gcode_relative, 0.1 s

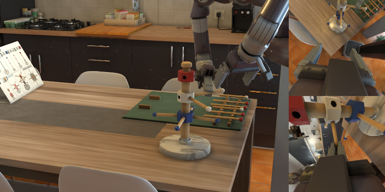R 375 -161 965, 27 88 -38, 8 -42 -91, 11. L 453 180 1099, 5 -62 -79, -100 -8 0, 94. Base. Camera 1072 1366 1445, -26 -92 -29, -96 27 -1

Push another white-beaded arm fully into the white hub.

T1 G91 G1 X5.1 Y1.4 Z0.2 A0.0 B0.0 C0.0 S0.0
